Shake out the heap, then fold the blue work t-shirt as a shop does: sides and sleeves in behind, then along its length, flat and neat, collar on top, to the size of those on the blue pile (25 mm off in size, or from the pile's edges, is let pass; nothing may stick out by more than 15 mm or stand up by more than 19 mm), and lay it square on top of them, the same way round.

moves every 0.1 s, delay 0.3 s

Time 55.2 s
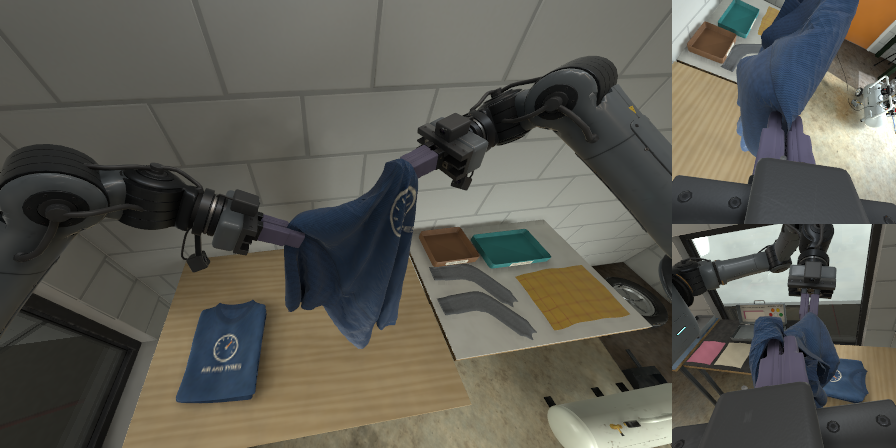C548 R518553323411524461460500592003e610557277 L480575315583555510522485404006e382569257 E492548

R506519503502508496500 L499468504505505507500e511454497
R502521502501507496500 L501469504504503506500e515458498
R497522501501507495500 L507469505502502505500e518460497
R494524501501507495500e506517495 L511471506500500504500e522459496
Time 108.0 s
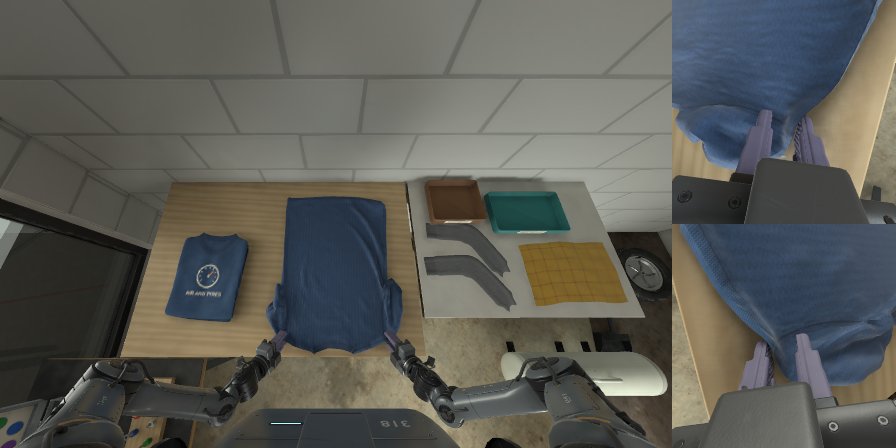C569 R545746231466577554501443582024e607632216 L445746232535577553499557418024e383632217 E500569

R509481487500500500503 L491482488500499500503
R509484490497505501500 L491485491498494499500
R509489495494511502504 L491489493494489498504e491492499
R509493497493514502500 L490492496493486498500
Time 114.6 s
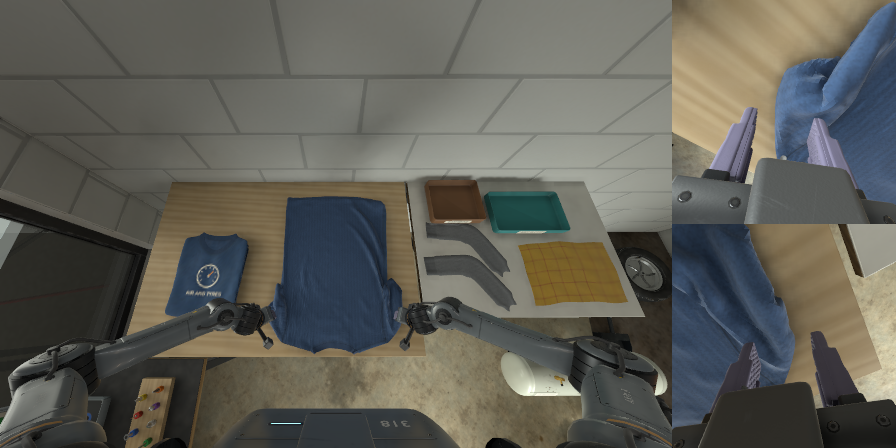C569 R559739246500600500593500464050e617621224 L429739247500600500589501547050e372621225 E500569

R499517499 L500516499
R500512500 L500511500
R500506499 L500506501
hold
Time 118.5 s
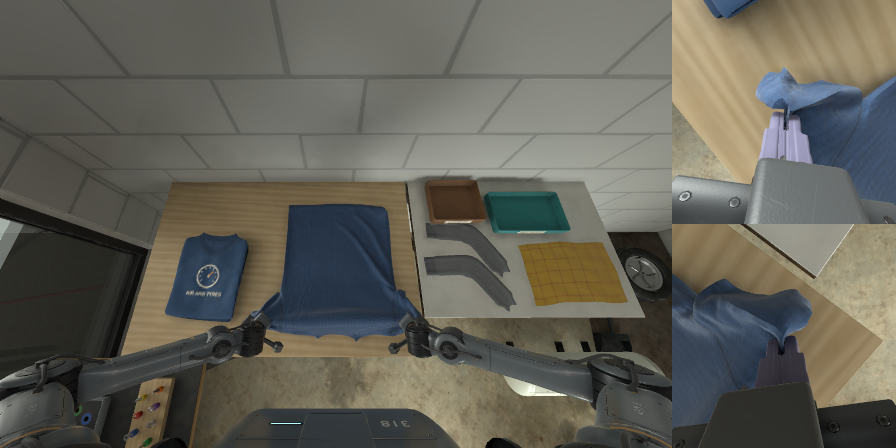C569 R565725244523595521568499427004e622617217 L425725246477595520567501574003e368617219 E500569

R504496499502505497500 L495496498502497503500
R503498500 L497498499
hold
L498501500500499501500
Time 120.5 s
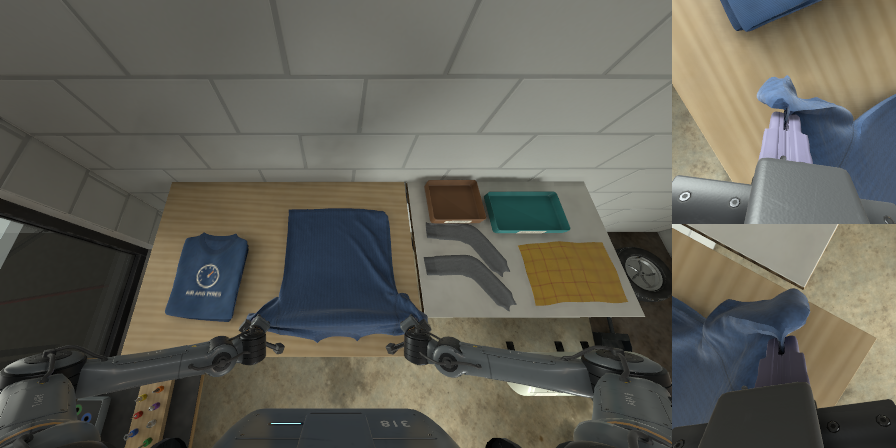C569 R566723243532591525561500421004e620618224 L423723245468591525562500578003e369617226 E500569

R501514498507500491500 L498514499507500510500
R501514497506500491500 L499514497506500509500
R501513497505500492500 L500514496505500507500
R499514494 L501514494503500505500
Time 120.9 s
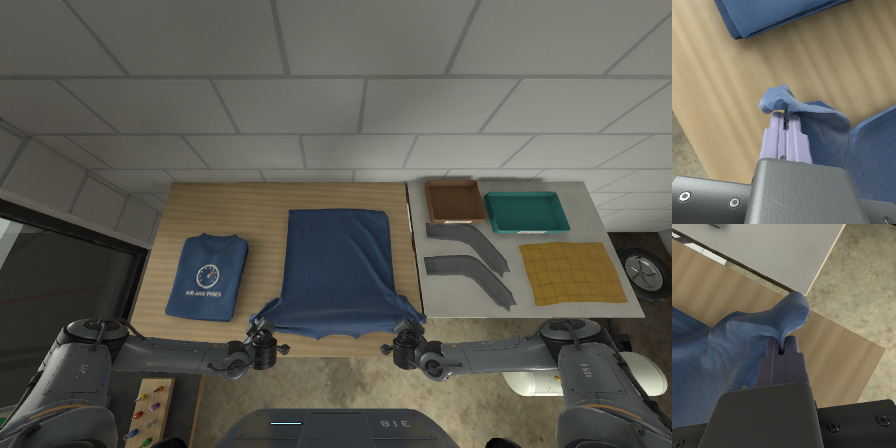C569 R566729243543584534561501421004e609624237 L423729244457584535562499578003e381624239 E500569

R498514492 L503514492
R498514489500501499500 L503514489
R497514488 L503514488
R498514487500500500500 L503514488
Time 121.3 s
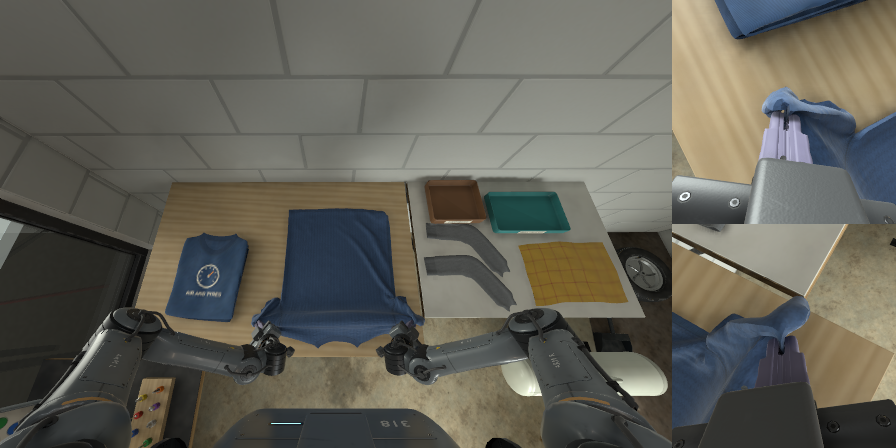C569 R566735240549579537561500421004e601630238 L424735242452579539562500578003e390630240 E500569

R499514487 L503514487499500499500
R500514487498500502500 L501513486498500497500
R500513486497500504500 L500512486497500496500
R501511487496500504500 L500512487496500496500
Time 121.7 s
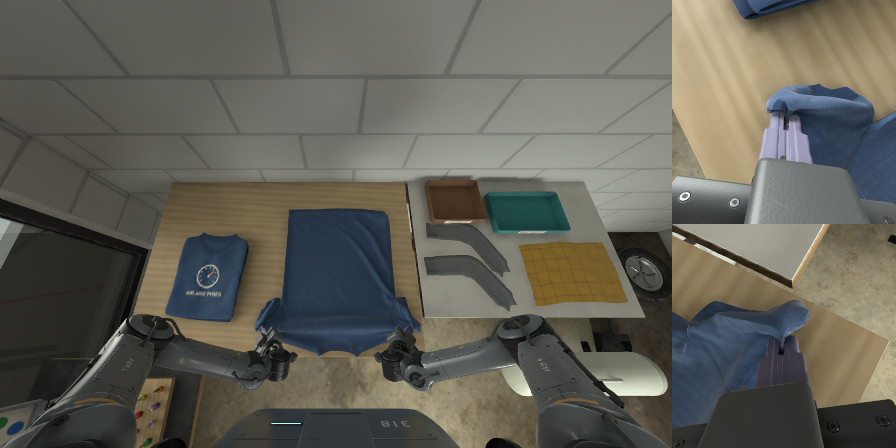C569 R565740235549579538561500421004e597634235 L425741236452579538562500578003e393633237 E500569

R501510488497500504500 L500510488497500497500
R502508490498500503500 L498508490498500497500
R502506493498500502500 L499505493498500498500
R501503496 L499503497
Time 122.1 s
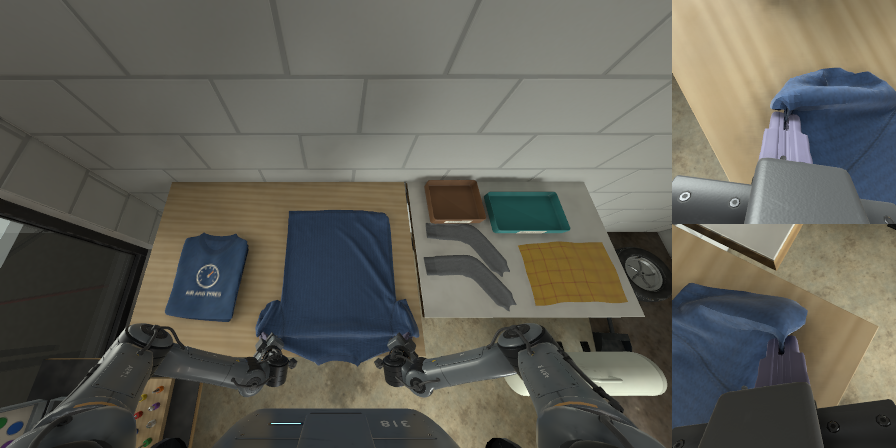C569 R565745230544583534561500421004e598635230 L425745231457583535562500578003e392635232 E500569

hold
hold
hold
hold
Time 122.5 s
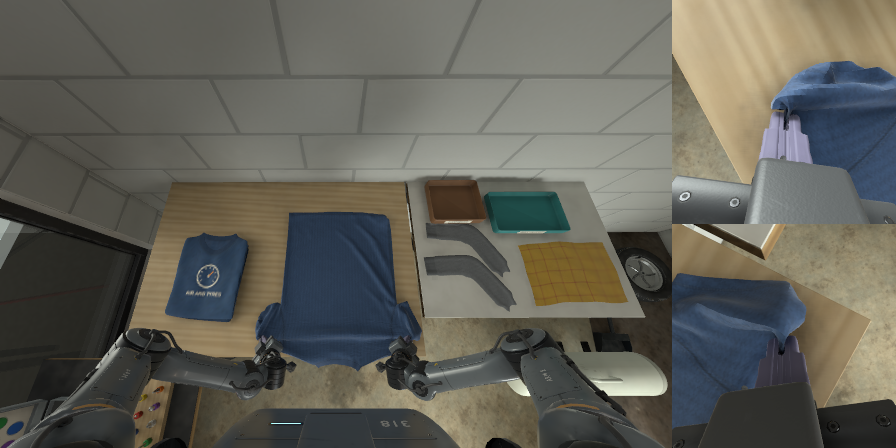C569 R565747228542585533561500421004e599635229 L425747229458584533562500578003e392635231 E500569

hold
R500500500500501500520 L500500499500500500521
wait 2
R501500500
hold
L500500501
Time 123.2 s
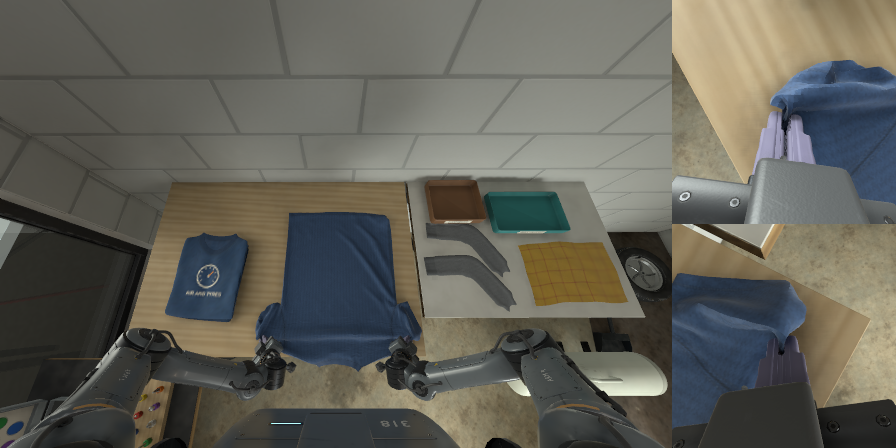C569 R565747228542585533561500421006e599635229 L425747229458585534563500578020e392635231 E500569

R499497499 L500496499
R499489497 L500489497
R500482495 L500482495
R501477495 L500477495
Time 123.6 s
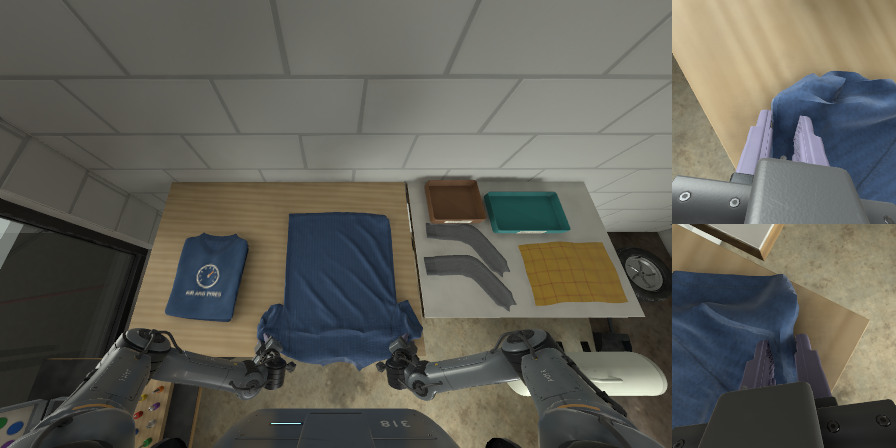C569 R565746227542585532561500420024e599635229 L425746229458585533562500578024e391634231 E500569

R500476496498497501509 L500477496498502499508
R500480498495492502500 L500480498495508498500
R500484499493488503517 L500484499493513497517
R502485500492486504500e516480515 L499485500492514496500e485480516
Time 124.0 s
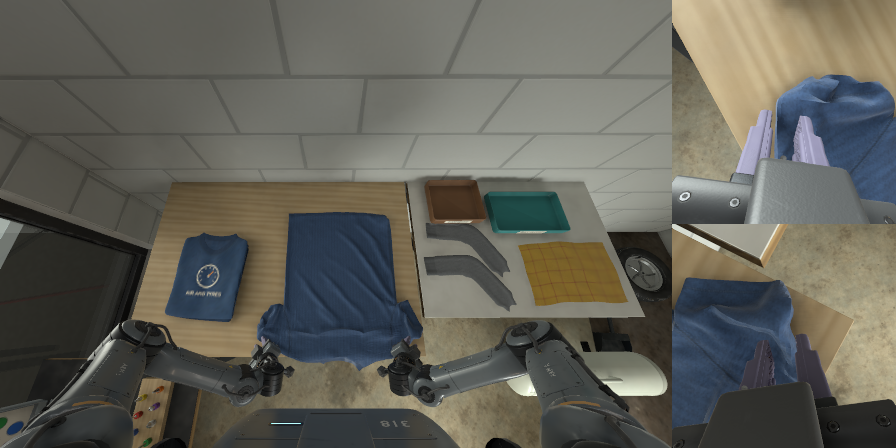C569 R565737225541585532562500422024e602631234 L425737227459585533564500577024e388630237 E500569

R502486500492486504526e517478514 L498486500492514496509e483478514
R503487500491486504500e519478507 L496486500492514496500
R505487499491486504508e523478499 L494487499491514496508e478478500
R507487500492486504500e526477492 L494488499491513496500e474477491
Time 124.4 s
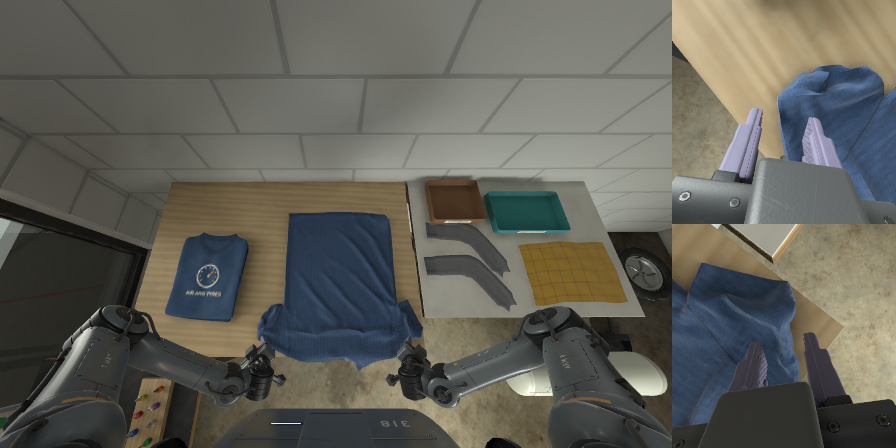C569 R566730225530591529577495436050e609622241 L425730227471591530578505562049e382622244 E500569

R507489500492486504509e527476486 L493488500492513496509e473476486
R508490501492487504500e527475483 L492489501492514496500e473475484
R509490501492487504508e526475481 L490491502492514496509e474474482
R510491502492486504500e523475481 L489492502492514496500e477474481
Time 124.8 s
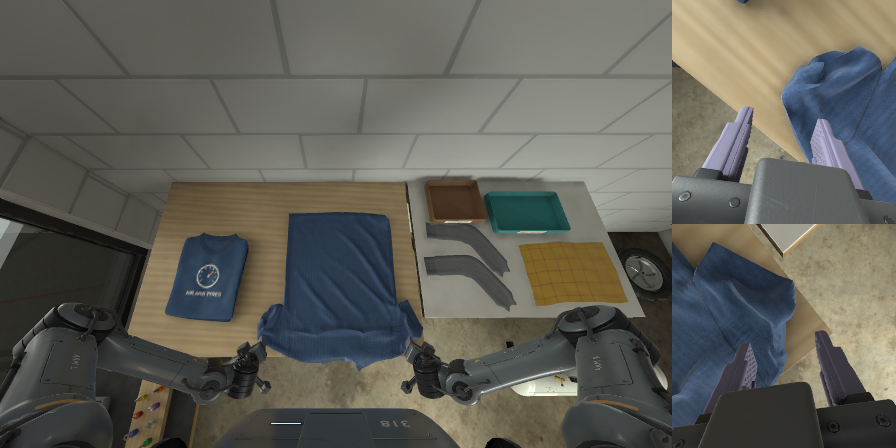C569 R568725225518596522589493455067e620612238 L422725226482596522590507544066e371612241 E500569

R512493502491486504509e519475483 L488493502492514496508e479475483
R513494502491486504500e516477485 L487494502492514495500e483477484
R514495504492487504507e513480489 L486495503492513496507e486480485
R513497503493488504500 L486496503492512497500e490484488
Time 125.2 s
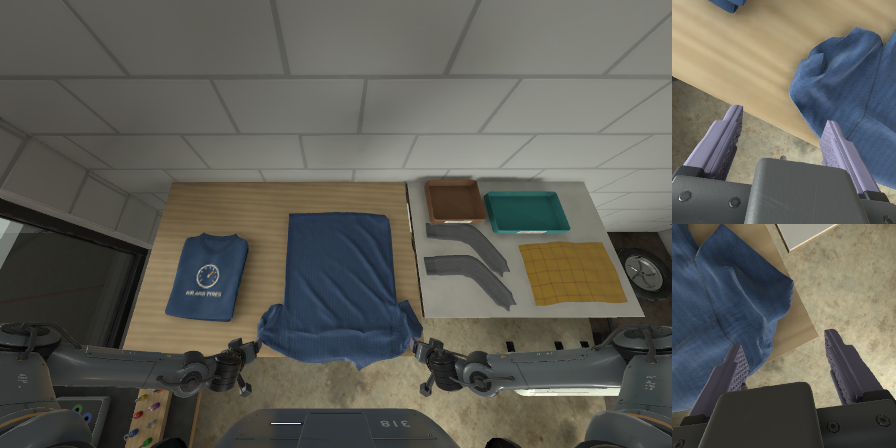C569 R573721225509599512597495475084e630601230 L417721227492599513597505522083e361601234 E500569

R512499504494490503503 L488498503494510497503e493488492
R509500503495493502500 L490499503495507498500e496492496
R506500501497495501500 L494500502497505499500e498496499
R503499501 L498500501499502499500
